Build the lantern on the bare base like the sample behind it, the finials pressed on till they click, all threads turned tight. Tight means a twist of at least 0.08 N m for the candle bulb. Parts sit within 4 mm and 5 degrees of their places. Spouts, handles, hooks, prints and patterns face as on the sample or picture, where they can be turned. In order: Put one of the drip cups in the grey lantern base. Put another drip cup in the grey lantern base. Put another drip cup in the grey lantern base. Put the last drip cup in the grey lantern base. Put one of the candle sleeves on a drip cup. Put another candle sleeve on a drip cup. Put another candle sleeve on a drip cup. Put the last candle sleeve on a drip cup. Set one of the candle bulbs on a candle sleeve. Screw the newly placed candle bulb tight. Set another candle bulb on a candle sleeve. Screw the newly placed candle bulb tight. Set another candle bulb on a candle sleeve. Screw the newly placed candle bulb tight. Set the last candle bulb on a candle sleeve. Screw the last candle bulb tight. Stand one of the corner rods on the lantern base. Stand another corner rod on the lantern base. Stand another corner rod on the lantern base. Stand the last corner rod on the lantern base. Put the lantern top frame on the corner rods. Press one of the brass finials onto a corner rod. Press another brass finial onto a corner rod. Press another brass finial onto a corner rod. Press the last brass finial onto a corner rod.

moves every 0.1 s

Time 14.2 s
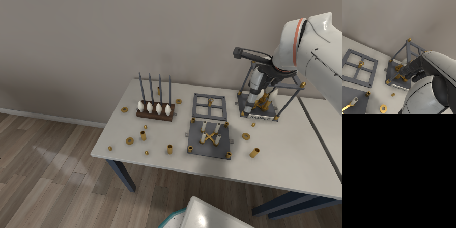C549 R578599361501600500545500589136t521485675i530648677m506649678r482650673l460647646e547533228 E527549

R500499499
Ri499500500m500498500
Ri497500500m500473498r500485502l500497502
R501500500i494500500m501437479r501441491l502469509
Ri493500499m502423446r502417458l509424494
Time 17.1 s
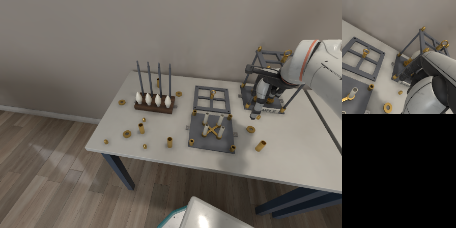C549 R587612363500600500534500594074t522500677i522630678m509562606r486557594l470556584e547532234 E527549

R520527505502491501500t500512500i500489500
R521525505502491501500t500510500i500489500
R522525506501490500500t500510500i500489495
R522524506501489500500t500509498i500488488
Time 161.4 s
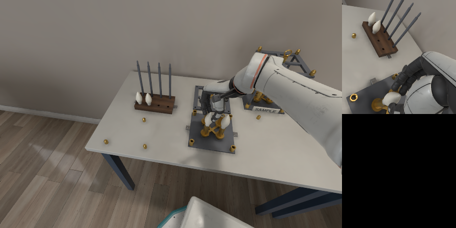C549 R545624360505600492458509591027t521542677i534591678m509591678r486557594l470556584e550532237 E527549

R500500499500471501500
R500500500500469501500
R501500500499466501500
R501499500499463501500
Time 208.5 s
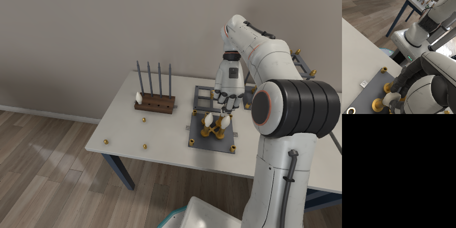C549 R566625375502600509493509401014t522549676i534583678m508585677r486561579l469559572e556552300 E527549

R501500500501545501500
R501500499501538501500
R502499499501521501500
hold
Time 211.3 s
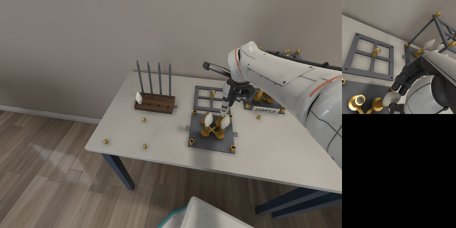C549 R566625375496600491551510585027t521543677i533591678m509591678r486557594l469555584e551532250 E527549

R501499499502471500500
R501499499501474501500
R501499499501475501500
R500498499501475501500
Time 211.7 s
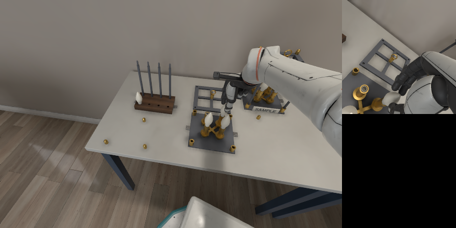C549 R566625375500600491514509599027t521543677i533591678m509591678r486557594l469555584e551531248 E527549

R500499499501475501500
R500499499501475502500
R501500499500474502500
R501499500500473501500
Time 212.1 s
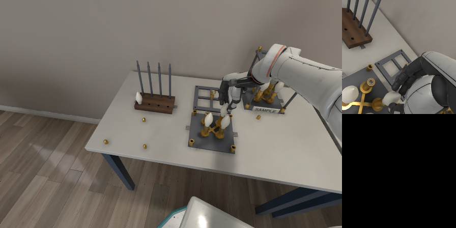C549 R566625374503600491475509596027t521543677i533591678m509591678r486557594l469555584e553532252 E527549

R500499499500471501500
R500499499500468501500
R500500499500465501500
R500500500500463501500
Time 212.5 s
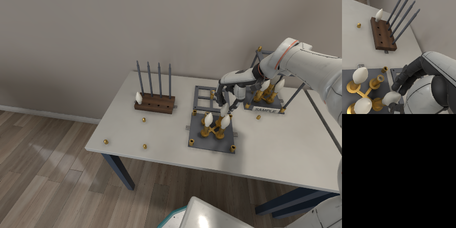C549 R566625374508600494432509573027t521543677i533591678m509591678r486557594l469555584e556533261 E527549

R500499499499460501500
R500499499499457501500
R500500499499455501500
R500500499498454501500
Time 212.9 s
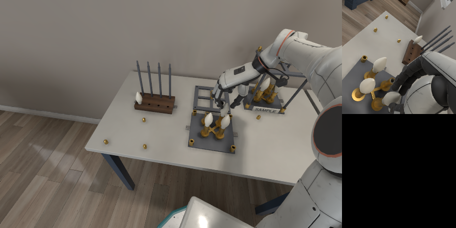C549 R566625375510600501402510516027t521543677i533591678m509591678r486557594l469555584e561538276 E527549

R500500499498461501500
R500500500498479501500
hold
hold
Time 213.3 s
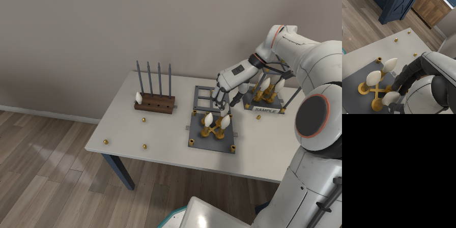C549 R566625375509600502401509488027t521543677i533591678m509591678r486557594l469555584e563542285 E527549

R500500498499500500500
hold
Rt500504500i500496500m500495500
R500500499t500505500
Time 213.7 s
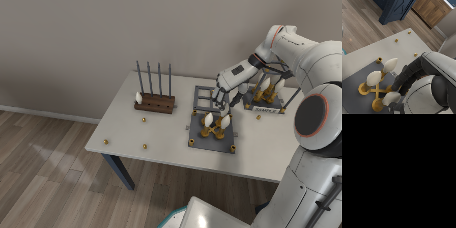C549 R566625375509600501401509488023t521545677i533589678m509589678r486557594l469555584e564543286 E527549

Rt500505500i500496500m500495500
Rt500504500i501500500m500494500
Rt500501500i500501500m500499500
R501500498t500506498i500497499m499496498r500501499l501500499
R501500498500507500500t501515495i499492498m499493496r500500496l501501497
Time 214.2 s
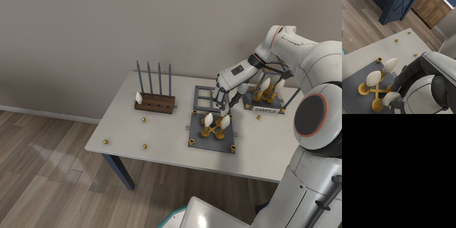C549 R566625375509600501401509488019t521547677i534588678m509586679r486557594l469555584e564543286 E527549

R501500499500526500500t501516495i499492498m499491496r500500496l501501496
R501500499501541500500t502518494i498492497m500490495r500500496l501501496
R501499498501546500500t502520493i498491497m500489495r500500496l501501496
R501499498501546500500r500500496
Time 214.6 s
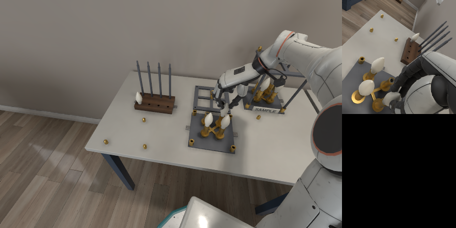C549 R566626375508600496408509538015t521549676i533585677m509586678r486557588l470557579e561537274 E527549

R501499499501543499500r499501496l500501497
R500499498501541499500m499488495r499501496l500501497
R500499498501538499500
R500499498501534499500r500501496l500501497
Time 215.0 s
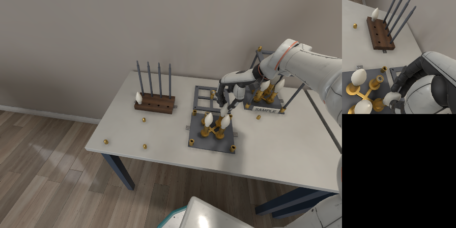C549 R566626375504600491447510584015t521549676i533585677m508586678r486557584l470558575e556533260 E527549

R500499499501532499500
R500499499501529499500
R500499499501527499500r500502498l500501499
R500499499501526499500
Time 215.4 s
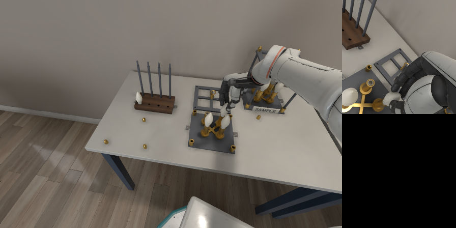C549 R566626375501600491489509599015t521549676i533585677m508586678r486559581l469559573e552532251 E527549

R500499499500525499500
R500499499500525499500t503520493r499502499
R500499499500525499500
R500499499500526499500
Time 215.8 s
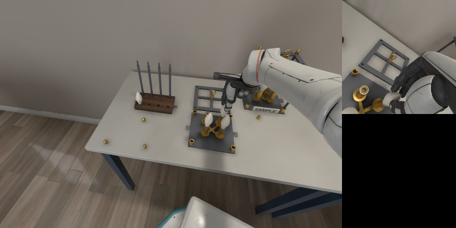C549 R566626375498600492526508596015t521550676i533585677m508586678r486561579l469560573e551531248 E527549

R500499500499527500500
R500499500499529500500
R500499499499532499500
R500500499499537499500
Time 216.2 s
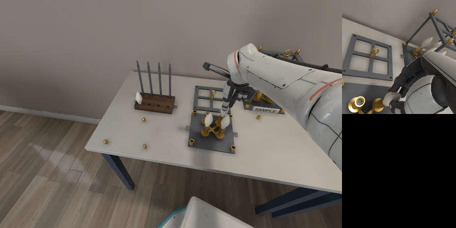C549 R566626375494600494565508576015t521550676i533585677m508586678r485561579l469560573e551532250 E527549

R501500500499541500500
R501500500499545500500
R500499500499547500500
R500499500499548500500
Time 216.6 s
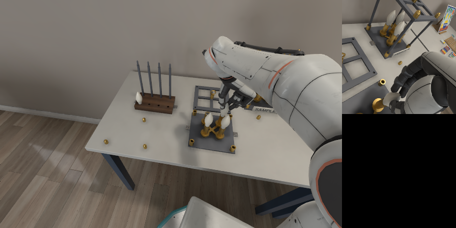C549 R566626375492600499595508529015t521549676i533585677m508585678r485561579l469560573e549533264 E527549

R500499500499550501500
R501499500498551501500
R501500500498552501500
R501500500499554501500
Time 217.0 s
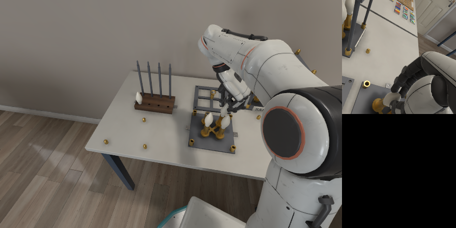C549 R566626375493600505584508447015t519549676i533584677m508586678r485561579l469560573e548541284 E527549

R500500499500555501500
R500500499500557501500
R500501500500556502500t507519494i499496499m500487495
R501501500500554502500
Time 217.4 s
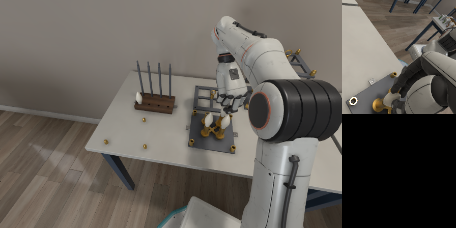C549 R566625375500600509517509402010t517552675i533581676m508586678r485561579l469560573e553550298 E527549

R501501499500552502500
R500502499500548502500t510517495i499495499m500486494
R500502500501544501500
R501502500501534501500t514517495
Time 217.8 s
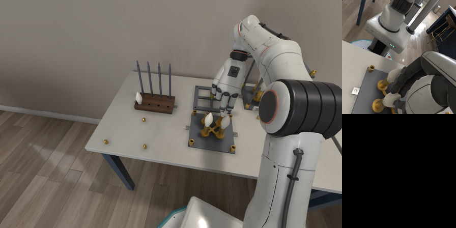C549 R566625375505600507455508411009t514553674i533581677m509586678r485561579l469560573e560552300 E527549

R501502500502517502500
Rt519517495m498484493
hold
R500502501501501500500t521517495
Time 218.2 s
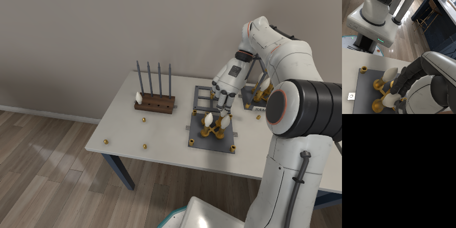C549 R566625375505600506437508423008t511554674i534579676m509586678r485561579l469560573e561551299 E527549

hold
hold
R500501500t511509498i499498499m499492496
R501498500t499500500i500499500m500499500
R500488500t500499500i500501500m500501500
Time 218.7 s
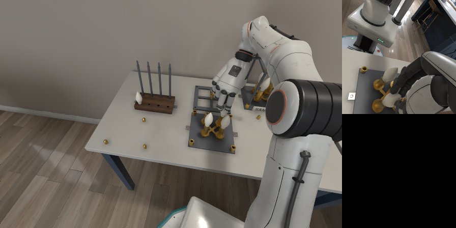C549 R566625375506600506437508423009t510553674i534580677m509587678r485561579l469560573e561551299 E527549

R499476500t501498500i500502500m500502500
R496472500502499500500t501497500i500502500m500503500
R490476501502495500500t504492501i500508501m500506500r500499502l500499502
R476481504504489499500t506486502i500514501m500510500r500497509l501497507
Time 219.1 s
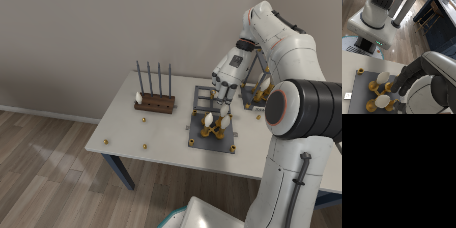C549 R563614376505599509441510420020t513547675i534586677m509591678r486560581l468559574e560550298 E527549

R463486506506482498500t507485502i500515501m500510500r500498506l501498505
R451488507507474498500t505489502m500506500r501496506l501498507
R446488508508467498500t504495501r500497505l500500504
R444489509509462498500t502498500l500500502
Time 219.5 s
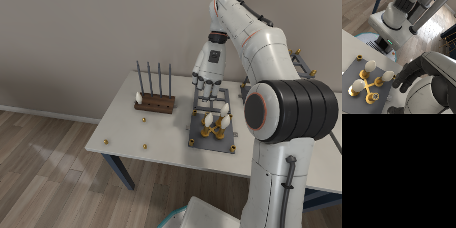C549 R544610380503598520472520406043t520534677i534598678m509599678r486556589l469556581e550549297 E527549

R447490509509460498500r500500503l501500502
R451492508507459497500r500501502
R453493507506459497500r500501502
R453494506505459497500t501500500r500501502l500499502
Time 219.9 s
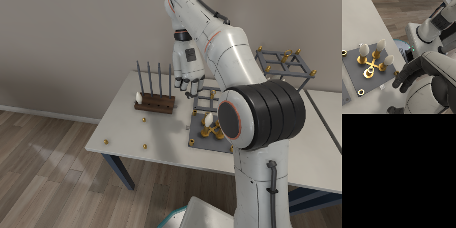C549 R519606385489595529541530414044t521534676i534599678m509599678r486556593l470556583e538549295 E527549

R454495506504459496500
R455498507503459495500
R454503508502458494500
R456510512501458493500
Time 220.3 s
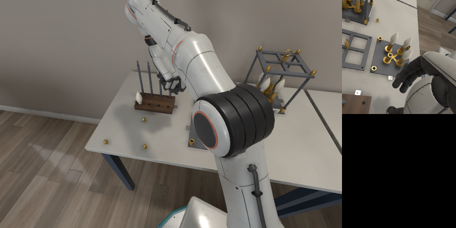C549 R498607389481596521586526456044t521534676i534599678m509599678r486557594l469556585e527551294 E527549

R457516517501459492500
R457520521500459491500
R457522524500459490500
R456525527500460489500
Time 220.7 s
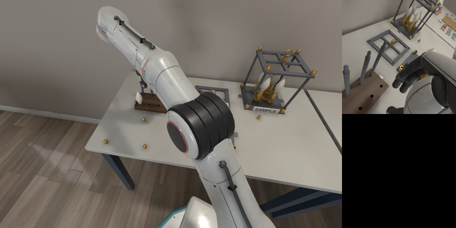C549 R480616398487599507598511516044t521534676i534599678m509599678r486557594l469556585e516558297 E527549

R455527529500462489500
R457527529500468489500
R460527527501473491500
R470524522502480494500
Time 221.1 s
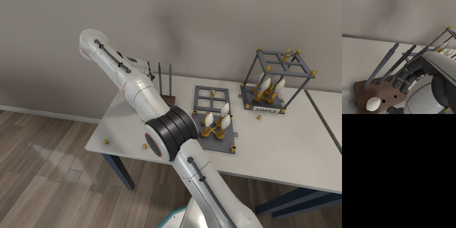C549 R462628409502600502581497558044t521534676i534599678m509599678r486557594l469556585e504575304 E527549

R481519515502488496500
R491509508502495499500
hold
hold
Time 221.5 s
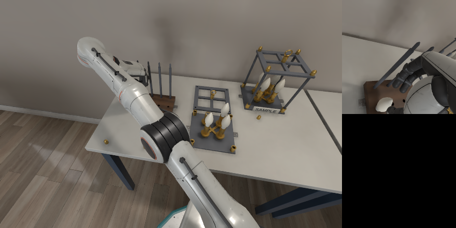C549 R459632412505600503576494564044t521534676i534599678m509599678r486557594l469556585e500583306 E527549

hold
hold
hold
R502499499
hold
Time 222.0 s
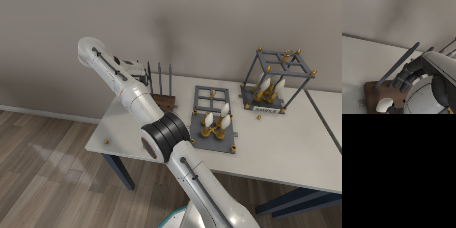C549 R459632412504600504577494564044t521534676i534599678m509599678r486557594l469556585e500582306 E527549

hold
R501499499
hold
hold
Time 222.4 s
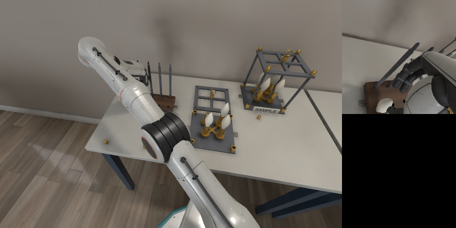C549 R459632412504600504577494564044t521534676i534599678m509599678r486557594l469556585e500582306 E527549

R501508498
R501518497
R501524498500499500500
R501523499
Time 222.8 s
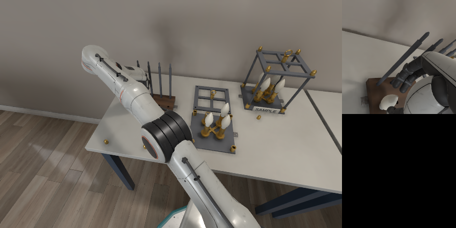C549 R459640412505600503576494565044t521534676i534599678m509599678r486557594l469556585e501580305 E527549

R501521498500500500500
R501518498
R500509499
hold
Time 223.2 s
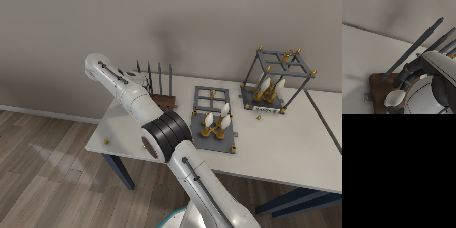C549 R459646412505600503576494564044t521534676i534599678m509599678r486557594l469556585e501580305 E527549

hold
hold
R501500499t500502500i499497500m500497500
Rt500504500i499495500m500495500
Rt500504500i500495500m500495500
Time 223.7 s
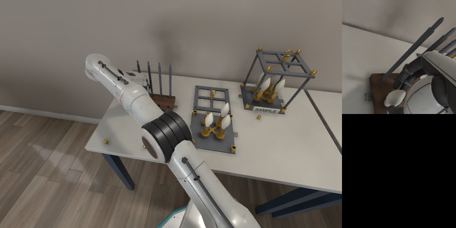C549 R459646412505600503576494564038t522537676i533595678m509595678r486557594l469556585e501580305 E527549

Rt500504500i500495500m500495500
Rt500503500i500495500m500495500
Rt500503500i500495500m500495500
Rt500503500i500495500m500494500
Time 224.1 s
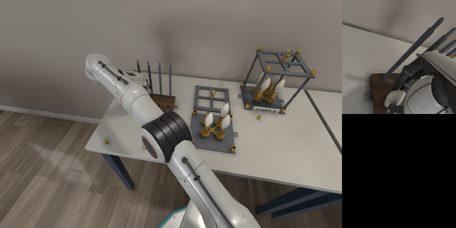C549 R459646412505600503576494564028t522540676i534589678m509589678r486557594l469556585e501580305 E527549

Rt500504500i500495500m500494500
Rt500499500i500500499m500494500
Rt500505499i499497499m500498499r500501499l501500499
Rt501512497i499495498m500497497r500501496l501501496
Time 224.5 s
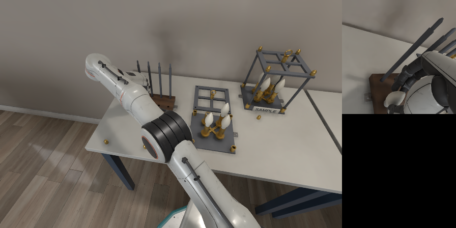C549 R459646412505600503576494564027t522539677i534588678m509586679r486557593l470556585e501580305 E527549

Rt501513497r500500496
Rr500500496l501501496
Ri499494499m500495499r500500496l501501497
R501495499r500500496l501501497
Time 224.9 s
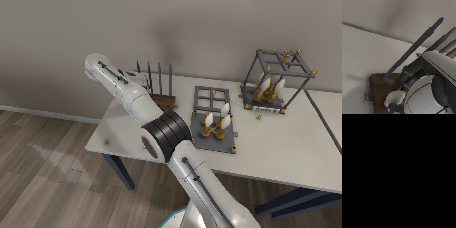C549 R459646412505600503576494564025t522541676i534588678m509587678r486557587l470557579e501580305 E527549

R501488499r500501496l500501497
R504480496498498500500r499501496l500500497
R509473492493495500500r499501496l500501497
R519467485486489501500
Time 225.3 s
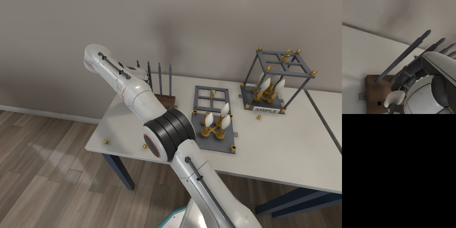C549 R461637410505600496572499569025t522541676i534587678m509586678r486558583l469558575e502578305 E527549

R529465478479482502500m499495498r500501497l500501497
R539467474476475505500t501512497i499493498r500502498
R543473473475471508500t501514497r500502498
R547479475478468511500t501515496i499492497m500494497r499502499
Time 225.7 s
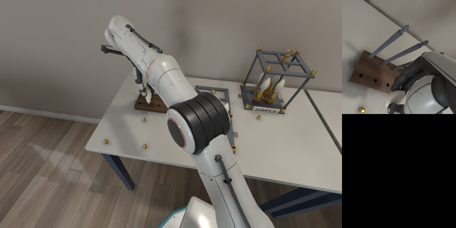C549 R478625397505593464540531586024t522541676i534587678m509586678r486560580l469559573e516562301 E527549

R551487479482466515500t501516496i499491497m500493497r499502499
R555492482488466518500
R556495484495468519500
R555496484502470519500
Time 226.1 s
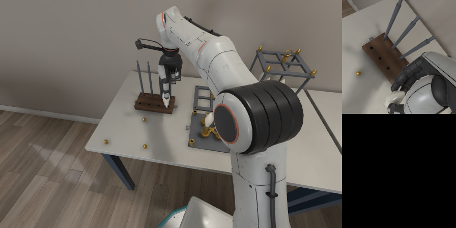C549 R498622390504588452490548587024t522541676i534587678m509586678r485561580l469559573e535548293 E527549

R555498484509473517500
R557498483515476516500
R558498482519480513500
R558499482521484509500
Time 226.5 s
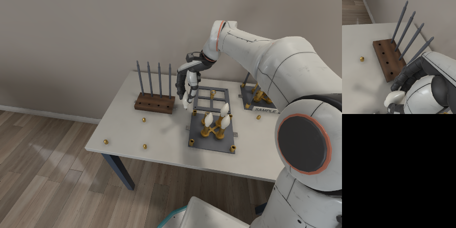C549 R524622383498597475446520582024t521541676i534587678m509586678r485561580l469559573e549537276 E527549

R558501482521488505500
R557503482520491502500
R546505485516495500500
R533507490510497498500
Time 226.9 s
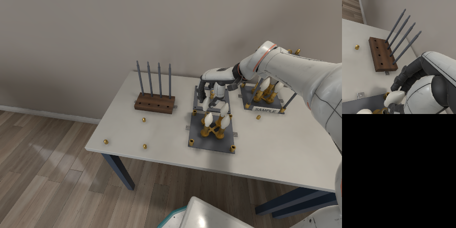C549 R546624378496600502437496577024t521541676i534587678m509586678r485561580l469559573e553533258 E527549

R518506495504498498500t501514497m500494498
Rt501513497i498493498m500495498
hold
hold
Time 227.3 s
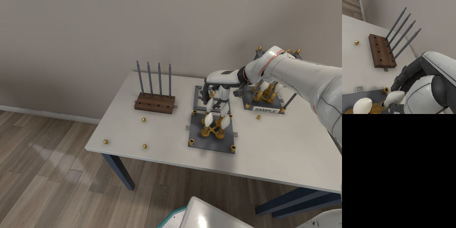C549 R549625378497600504436496577024t521541677i533587678m509586678r485561580l469559573e554532257 E527549

R500499499
hold
R500500499
R499501499
R499503499
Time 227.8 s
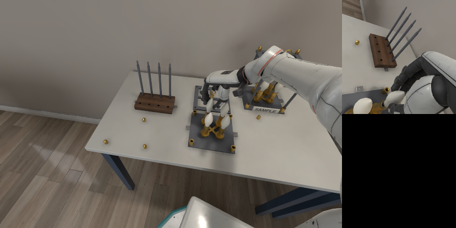C549 R548625378498600503436496576024t521541677i533587678m509586678r485561580l469559573e554532257 E527549

R500505499
R500505499
R500504499
R500503499
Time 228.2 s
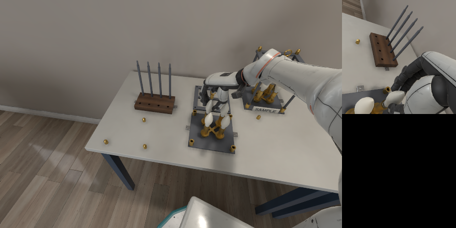C549 R548628378497600503436496576024t521541677i533587678m509586678r485561580l469559573e554532258 E527549

R501502499
hold
Rt503513497i499490497m499493497
Rt503515496m499492497
R500500498500505500500
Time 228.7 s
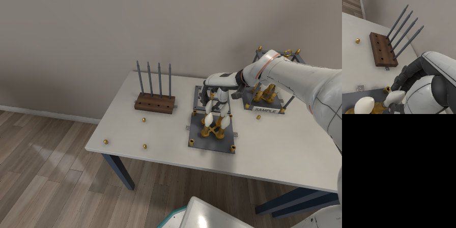C549 R548628378497600503436496576024t521542676i534587678m509587678r485561580l469559573e554533258 E527549

R500500498500516501500
R500500498500526501500i498490497
R500500498500527500500
R499500498500525499500
